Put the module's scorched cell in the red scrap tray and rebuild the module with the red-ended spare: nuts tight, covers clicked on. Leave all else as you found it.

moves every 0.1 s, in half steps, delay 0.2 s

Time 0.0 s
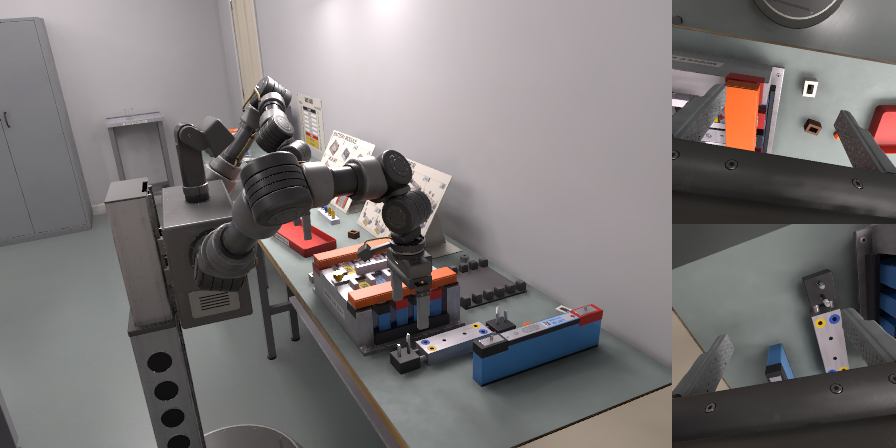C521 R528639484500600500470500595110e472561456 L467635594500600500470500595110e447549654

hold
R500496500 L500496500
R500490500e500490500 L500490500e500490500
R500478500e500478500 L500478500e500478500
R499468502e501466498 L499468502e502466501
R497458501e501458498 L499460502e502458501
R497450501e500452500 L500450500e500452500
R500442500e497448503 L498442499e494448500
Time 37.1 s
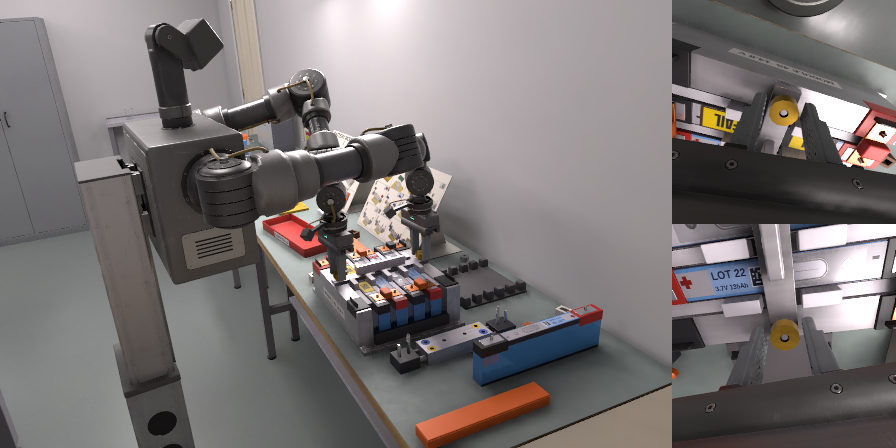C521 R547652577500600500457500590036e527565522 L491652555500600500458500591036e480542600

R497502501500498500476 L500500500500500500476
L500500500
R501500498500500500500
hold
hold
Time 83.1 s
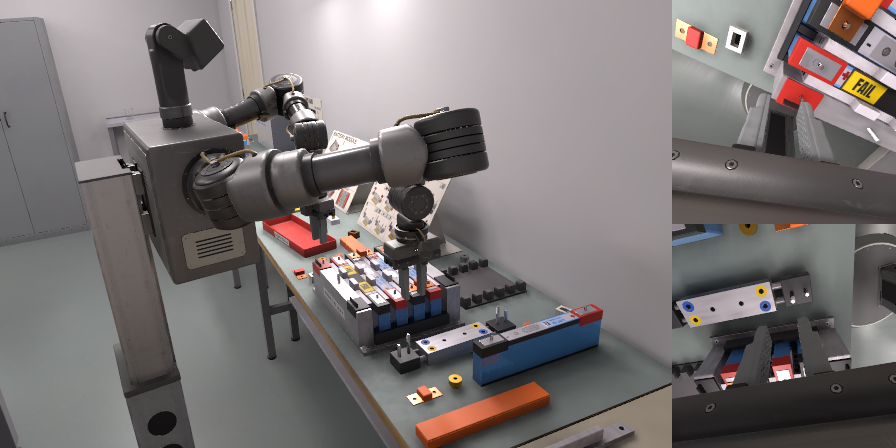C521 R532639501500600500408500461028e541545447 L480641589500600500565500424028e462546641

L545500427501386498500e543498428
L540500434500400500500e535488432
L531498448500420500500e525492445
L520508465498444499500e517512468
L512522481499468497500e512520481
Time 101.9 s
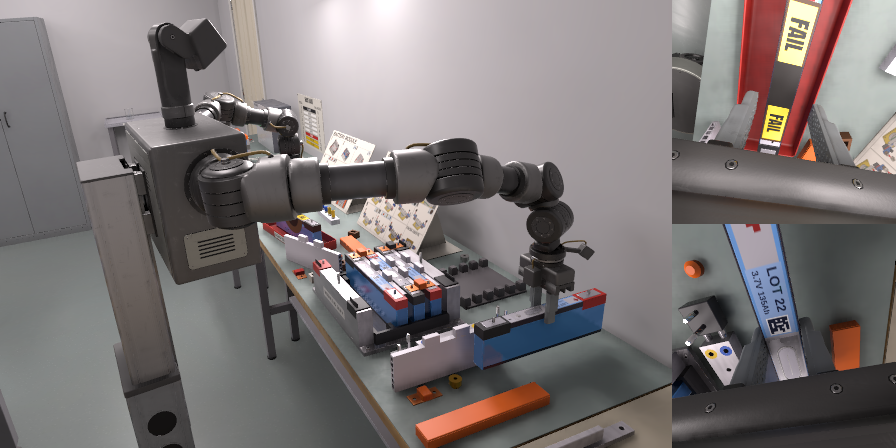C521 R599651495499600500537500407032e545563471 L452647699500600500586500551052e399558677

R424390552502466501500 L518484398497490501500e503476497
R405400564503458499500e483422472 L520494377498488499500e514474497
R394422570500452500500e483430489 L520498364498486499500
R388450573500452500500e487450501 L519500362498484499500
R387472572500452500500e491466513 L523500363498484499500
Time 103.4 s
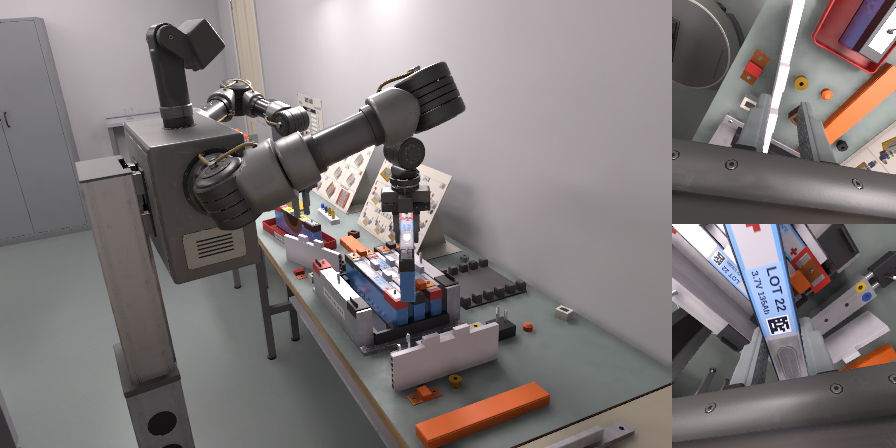C521 R531624541500600500600500492032e538533482 L463639639500600500572500570028e417548672

R396484565502454501500e463486586
R405486558500460500500e460486581
R427486545500470500500e466488562
R455494528500480500500e478496541
R480510512502490501500e491508522
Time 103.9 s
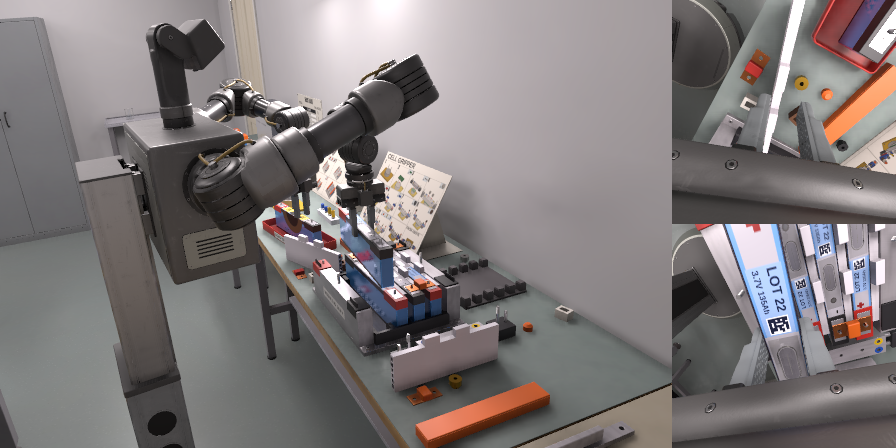C521 R507624557500600500595500531032e531530504 L463639639500600499572500570028e417548672

R496536500e502528516
R500562496e509548516
R499578497e509564521
R498584499
R496574499
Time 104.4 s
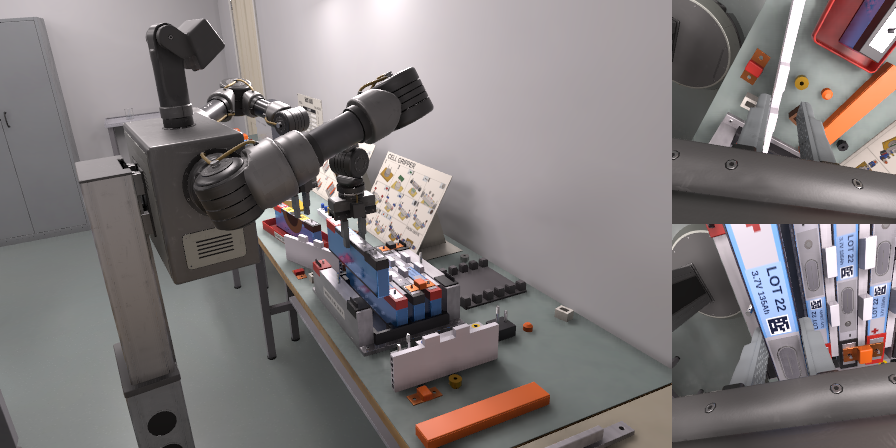C521 R503635559500600501593500537032e529537511 L464639639500600500572500570028e417548672

R497556497
R498532495
R500508496
hold
hold
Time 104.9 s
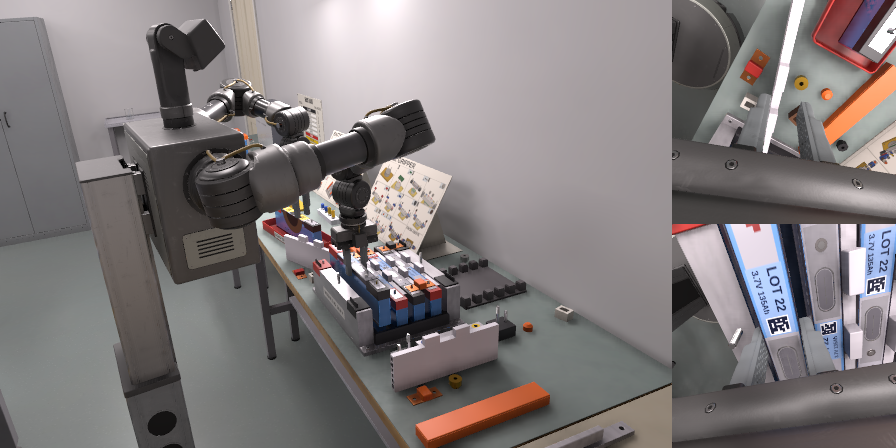C521 R503652559500600500593500537032e531552515 L464639639500600499572500570028e417548672

R496486499
hold
R496488500 L496500499
L496500500
R496486500
hold
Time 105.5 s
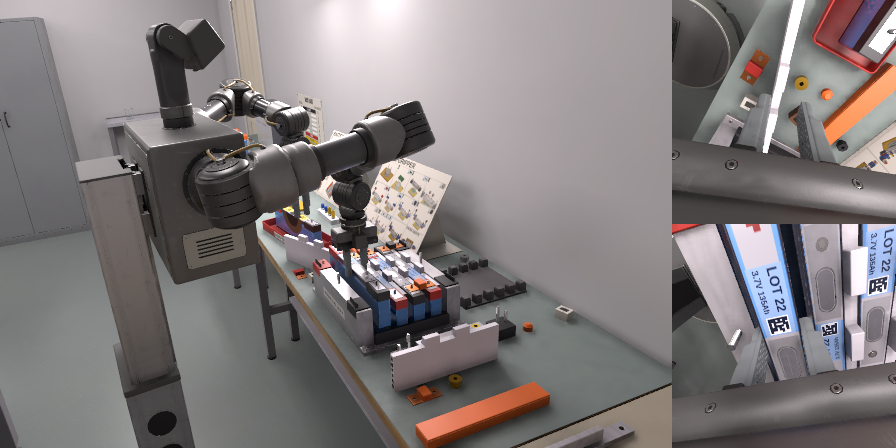C521 R503653559500600500593500537032e531553515 L463639639500600499572500570028e417548672

hold
hold
R498494499 L493508495
R498500499 L490516494
R498510499 L491514496
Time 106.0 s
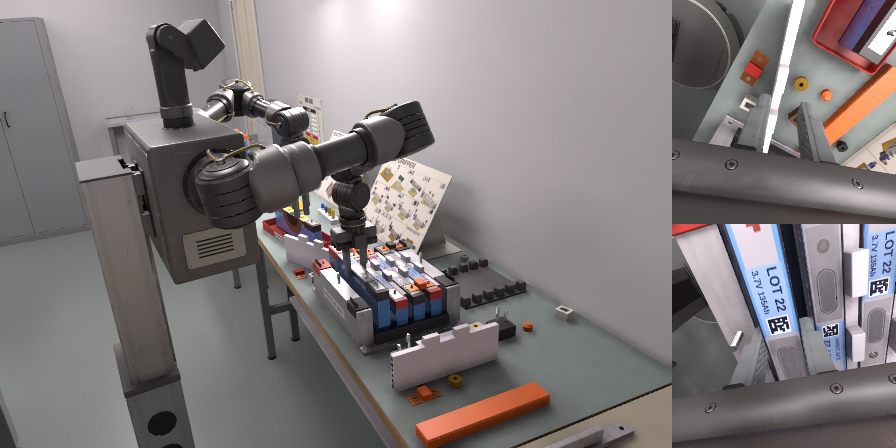C521 R503653560500600500593500537032e531553515 L463640639500600499572500570028e417548672

R498514499
R498520499 L498500499
R496518499
R499512497 L497498497
R498502499
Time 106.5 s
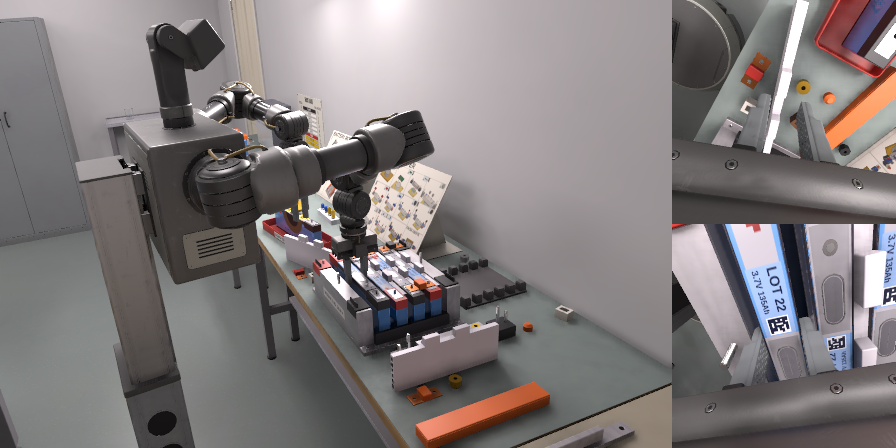C521 R503660560500600500593500537032e531558516 L462642639500600499572500570028e417550672

R496494499
hold
hold
R498492499
hold
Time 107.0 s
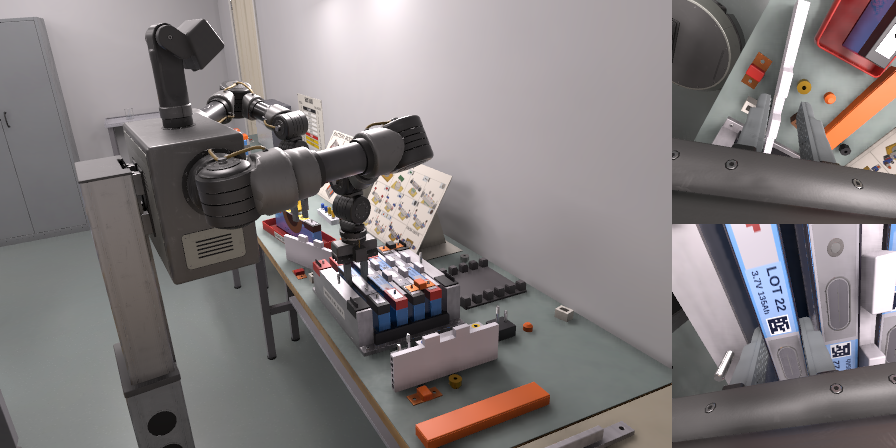C521 R503662560500600500593500537032e531560517 L462642638500600500572500570028e417550672

R498504499500500500510
R498504499500500500505
hold
hold
hold
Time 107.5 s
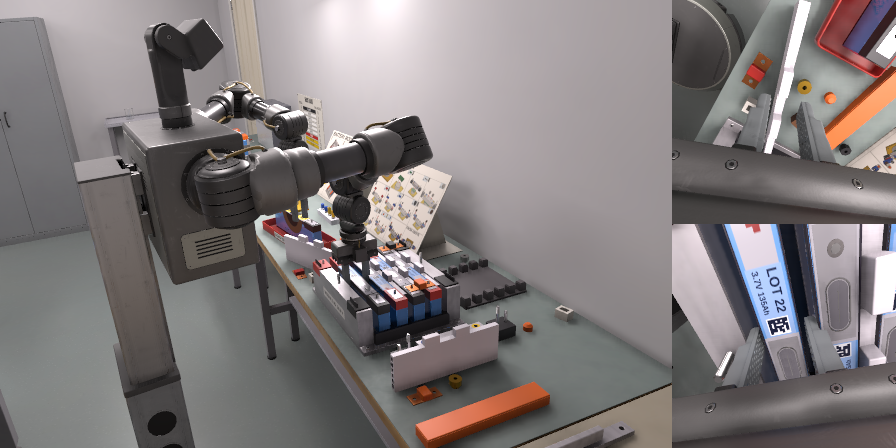C521 R502662560500600500593500537037e531561517 L462642638500600500572500570028e417550672

hold
R499490497 L500506500
R499474497 L500518500
R500446500 L500540500
R502416501 L500564500
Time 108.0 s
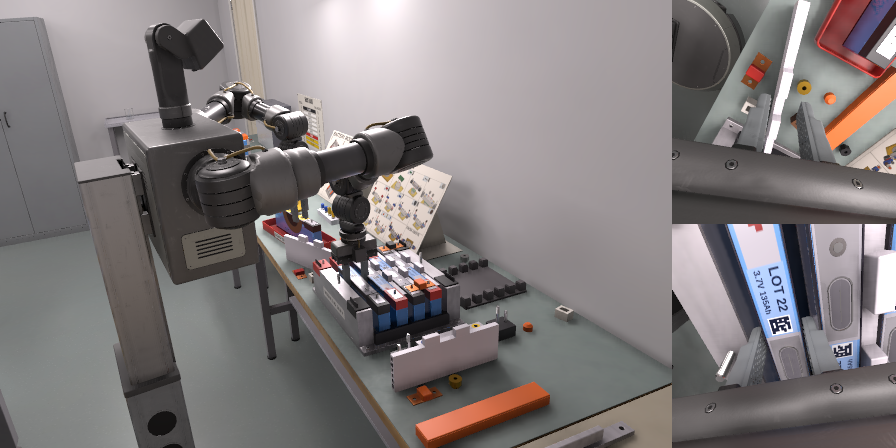C521 R502662560500600500593500537037e531560517 L462643638500600500572500570028e417550672

R502408501 L497570501502500501500
R501424498 L498560499
R506452490500506500491 L500540500
R519476473500516500500 L501522498
R540494451500532500500e525490447 L501508498500500500472
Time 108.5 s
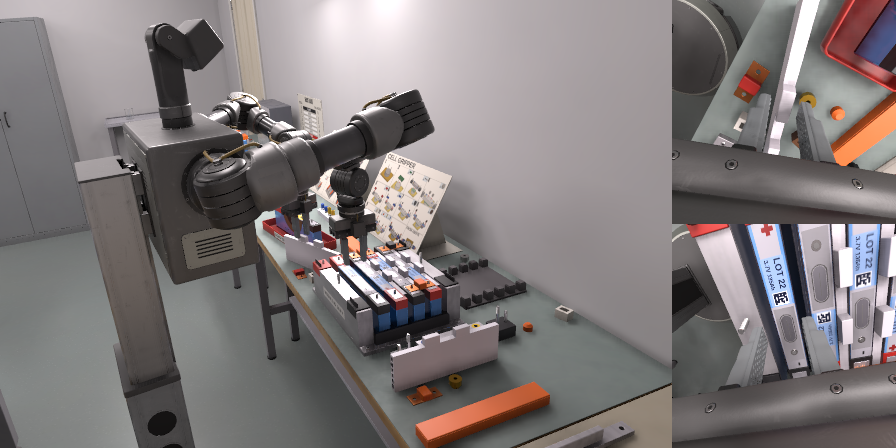C521 R502643560500600501593500537037e531547514 L462657639500600500572500569028e420559672

R560500429499550502500 L501502498
R576500409500562500500
R583500395500570500500
R588500388500574500500
R588500388500574500500e524500366
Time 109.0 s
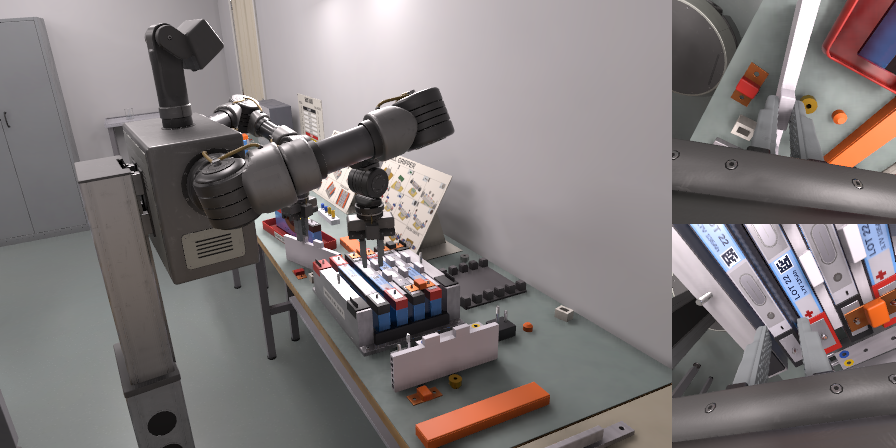C521 R515642544500600500600500500028e538545498 L462659639500600500572500569013e421561672

R590500389500574500500
R588498393500574500500
R588498393500574500500
R587500390498574499500
R582500399498570499500
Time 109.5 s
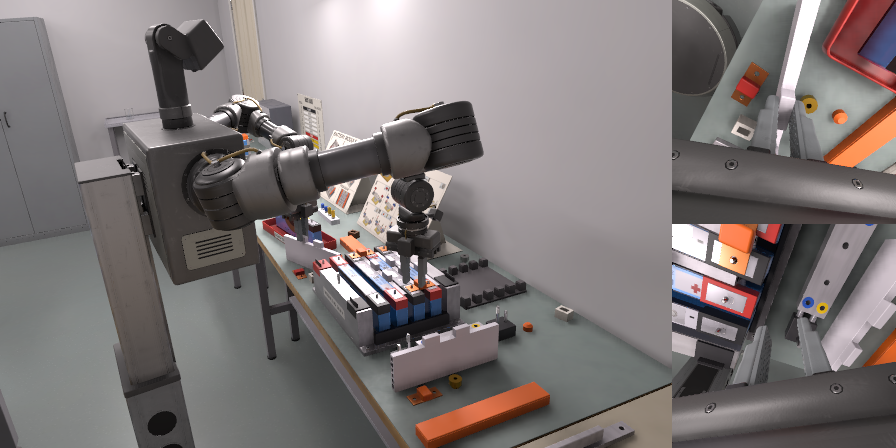C521 R537642517500600501580501440028e543546465 L462659638500600500572500569013e421562672

R571500411498560499500e485504421
R553500435500544500500e487498450
R533500459500528500500e491502467
R516498480500514500500e496504483
R507498492498506499500
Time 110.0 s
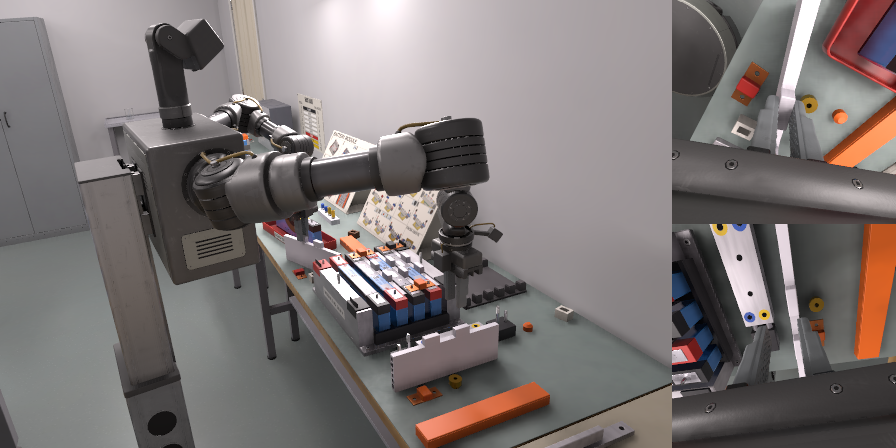C521 R555642495500600501540501409028e540548442 L462659638500600500572500569013e421561672

hold
hold
hold
hold
hold
R500500500
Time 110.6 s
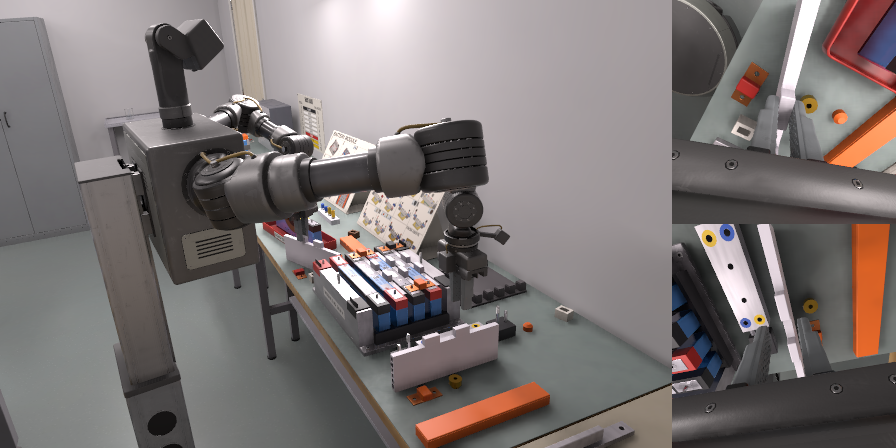C521 R556642493500600500536500407028e540549440 L462659638500600500572500569013e421561672

R501500503 L502498501
hold
R502500501
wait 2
L500482500
L500460500
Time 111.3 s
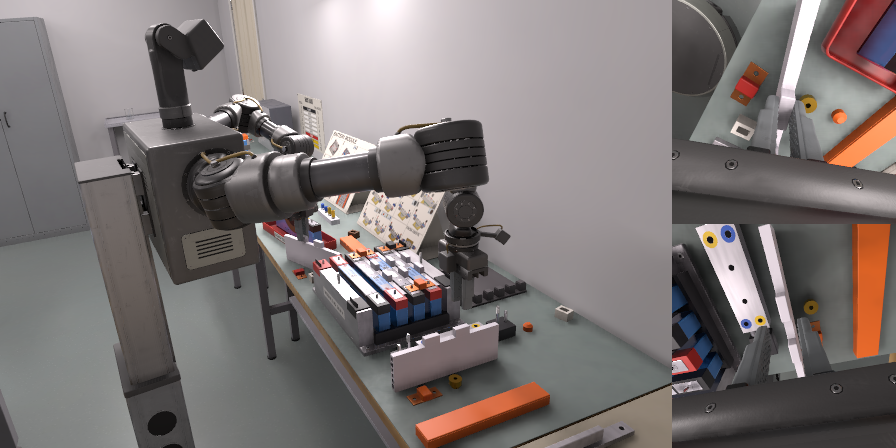C521 R557642493500600500537500407028e540549440 L462659639500600500572500569013e421561672

L500426500e484448502
L501400498e478430502
L501382496e481412493
L502380488500502500500e483406487
L514384469500506500500e504400474
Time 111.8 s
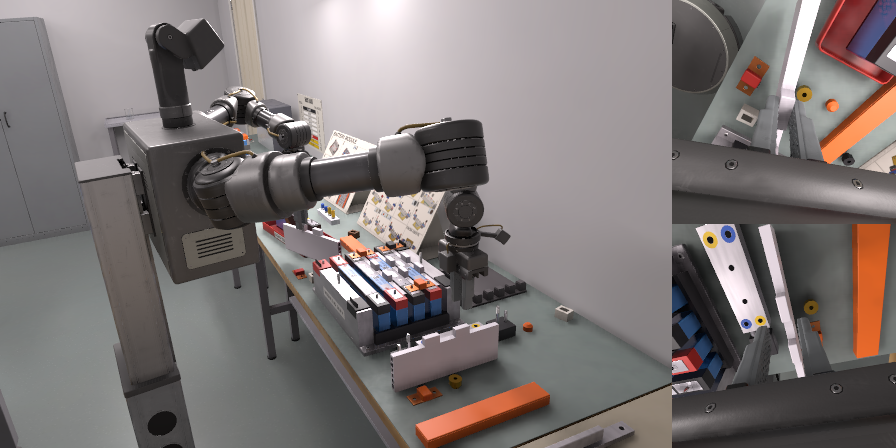C521 R557642494500600500537500407028e540549440 L462649639500600500572500569013e418553672

L523394445500508500500e524398460
L537422416500512500500e559416448
L548454392500516500500e585442441
L554480375499520502500e608466430
L558492372498520499500e609476422
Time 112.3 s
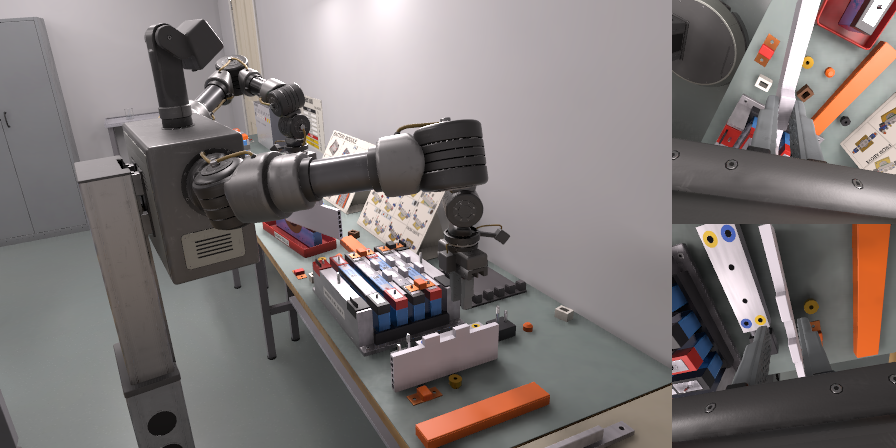C521 R556642494500600500537500407028e540549440 L466620629500600501575499566013e422530664

L556498371498520499500
L557498370498520499500
L555498369498520499500
L555498373498520499500e585496396
L552498381498518499500e572494397
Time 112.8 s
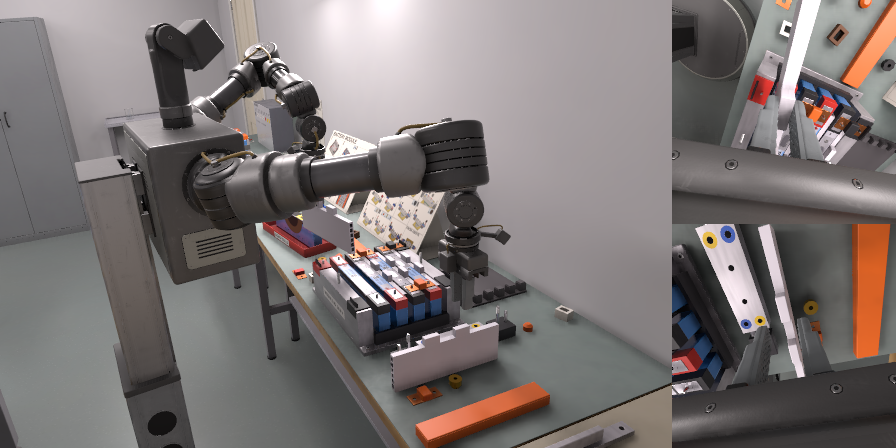C521 R557642493500600500537500407028e540549440 L480618597500600501586500552013e449524644

L546502391498516499500
L534514417499512497500
L523532445499510497500
L512552475
L505562491
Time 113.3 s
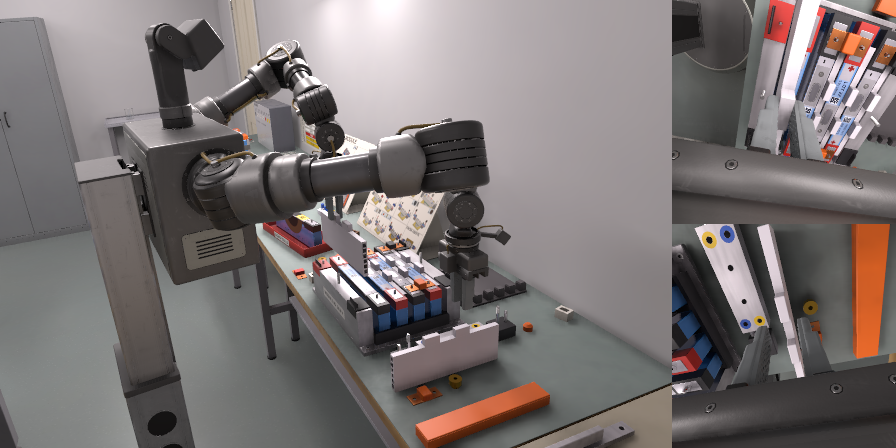C521 R557642493500600500537500407028e540549440 L492619569500600500592500539013e467524620

L500548500
L499524502
L497504501500500500500
hold
hold
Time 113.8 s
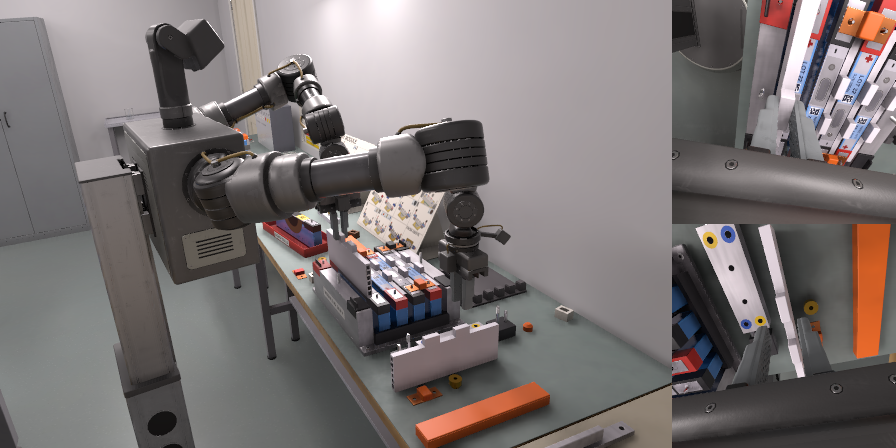C521 R557642494500600500537500407028e540549440 L494630566500600500593500537013e473533616

hold
hold
hold
R498512499 L501504498
R498528499 L501512498
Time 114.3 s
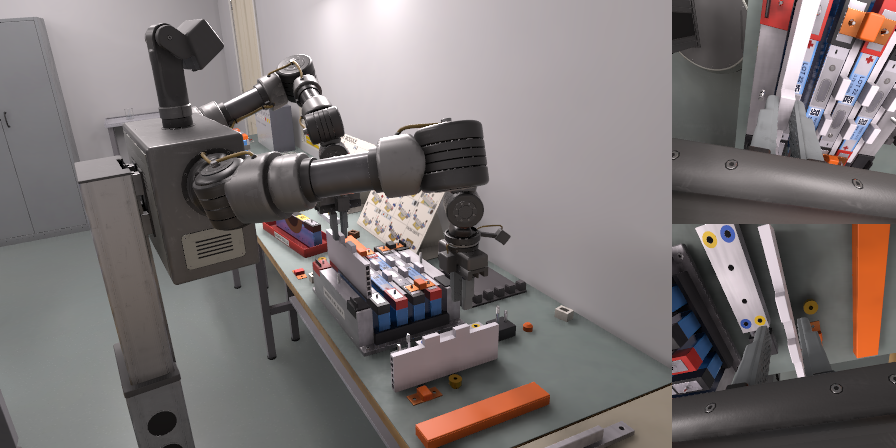C521 R557642493500600500537500407028e540549440 L494630566500600500593500537013e473533616

R498554499 L500526500
R500570500 L500536500
R500568500 L500552500e513532494
R500552500 L502562501
R500532500 L500570500
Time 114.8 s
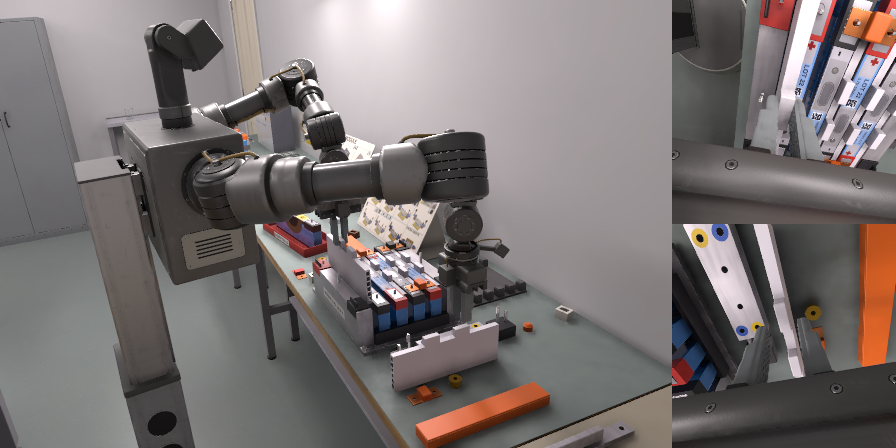C521 R556651493500600500537500407028e541554442 L494635566500600500593500537013e474537616

R500516500 L500570500
R499504502 L500562500
L499552502
L500534500
L500518500
